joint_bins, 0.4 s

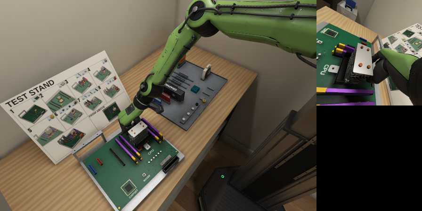R joints -51 75 79 -5 96, 281 -614 58, 2 0 -100, 90 -44 2, 8, tips 6 30 125, 25 62 126, 7 45 70, -10 42 62. Torso joints 829. Base. Camera 522 -263 730, -48 -40 -78, -63 77 0

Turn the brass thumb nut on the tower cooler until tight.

128 128 128 128 128 0 137 138 126 123 117 125 128 128 128 128 128 128 128 128 128 128
